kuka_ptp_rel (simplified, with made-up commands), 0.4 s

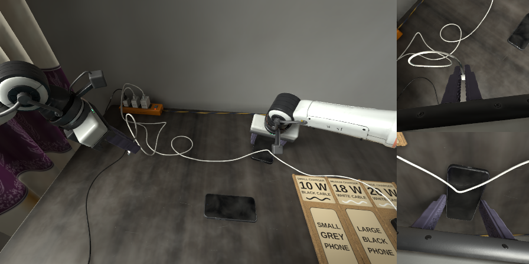R joints 84 30 -103 78 -117 65 -106, 633 -200 23, 41 -11 -91, 26 96 0, 76. L joints 53 62 -45 121 -102 80 6, 467 213 152, 33 -33 -88, -70 -71 1, 10. Torso joints 303. Base. Head 5 44. Camera 152 7 526, 72 6 -69, 9 -100 0

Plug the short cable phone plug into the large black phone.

R: PTP_REL {A1 -0.19, A2 -2.52, A3 0.97, A4 -7.67, A5 2.60, A6 -1.42, A7 -5.66}
R: GRIP(66.1)
L: PTP_REL {A1 -0.13, A2 -0.70, A3 1.23, A4 0.93, A5 1.50, A6 -2.29, A7 -1.68}
L: GRIP(0.0)
